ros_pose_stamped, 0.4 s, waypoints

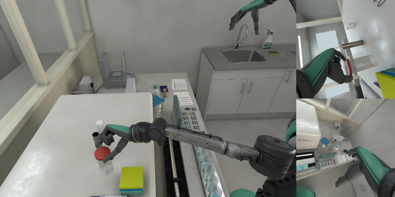R 429 25 1668, 0 0 -100, 100 0 0, 96, tips 15 -12 123, 21 106 124, 4 106 125, -13 107 122, -28 104 102. L 535 780 1409, 21 83 -51, -97 22 -5, 37, tips 14 -10 125, 15 -81 126, 6 -44 67, -10 -41 59, -22 -41 53. Camera 118 945 1930, 59 -56 -59, -71 -71 -4
right_pose: {position: {x: 0.4294, y: 0.0249, z: 1.6676}, orientation: {x: 0.707, y: 0.708, z: 0.001, w: 0.000}}
right_gripper: {position: 0.0960}
right_thumb: {thumb_x: 0.0149, thumb_y: -0.0120, thumb_z: 0.1231}
right_index: {index_x: 0.0211, index_y: 0.1056, index_z: 0.1242}
right_middle: {middle_x: 0.0039, middle_y: 0.1063, middle_z: 0.1253}
right_ring: {ring_x: -0.0126, ring_y: 0.1067, ring_z: 0.1216}
right_little: {little_x: -0.0282, little_y: 0.1044, little_z: 0.1022}
left_pose: {position: {x: 0.5352, y: 0.7805, z: 1.4092}, orientation: {x: -0.554, y: 0.671, z: 0.291, w: 0.398}}
left_gripper: {position: 0.0374}
left_thumb: {thumb_x: 0.0142, thumb_y: -0.0102, thumb_z: 0.1246}
left_index: {index_x: 0.0147, index_y: -0.0813, index_z: 0.1257}
left_middle: {middle_x: 0.0061, middle_y: -0.0439, middle_z: 0.0667}
left_ring: {ring_x: -0.0099, ring_y: -0.0411, ring_z: 0.0595}
left_little: {little_x: -0.0217, little_y: -0.0411, little_z: 0.0534}

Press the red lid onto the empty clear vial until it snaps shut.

right_pose: {position: {x: 0.4297, y: 0.0247, z: 1.6675}, orientation: {x: 0.707, y: 0.707, z: 0.002, w: 0.000}}
left_pose: {position: {x: 0.5346, y: 0.7793, z: 1.4155}, orientation: {x: -0.554, y: 0.671, z: 0.291, w: 0.398}}
left_gripper: {position: 0.0403}
left_thumb: {thumb_x: 0.0152, thumb_y: -0.0096, thumb_z: 0.1246}
left_index: {index_x: 0.0147, index_y: -0.0837, index_z: 0.1257}
left_middle: {middle_x: 0.0061, middle_y: -0.0438, middle_z: 0.0737}
left_ring: {ring_x: -0.0099, ring_y: -0.0406, ring_z: 0.0649}
left_little: {little_x: -0.0213, little_y: -0.0391, little_z: 0.0593}
